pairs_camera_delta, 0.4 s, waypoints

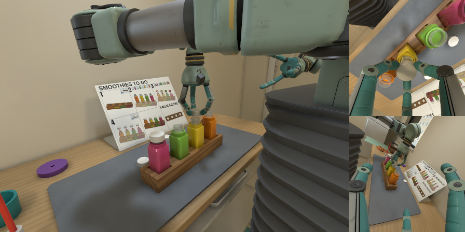R 402 -185 681, -95 21 -24, -30 -30 91, 142, tips 0 -82 147, 71 41 147, -71 41 147. L 72 -19 569, 5 95 30, -83 21 -51, 34, tips 0 25 146, 22 -12 145, -23 -12 145. Base. Camera 346, -5 -95 -31

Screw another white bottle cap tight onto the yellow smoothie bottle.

R: position x=+0 y=+0 z=+0 rotation rx=+0.1 ry=+0.0 rz=-0.1 | L: position x=-1 y=+5 z=+1 rotation rx=+0.0 ry=+0.0 rz=+0.0 grip=-15 thumb thumb_x=+0 thumb_y=-14 thumb_z=-6 index index_x=-19 index_y=+10 index_z=-10 middle middle_x=+18 middle_y=+11 middle_z=-9 | base forward=+0 left=+0 turn_left=+0.0
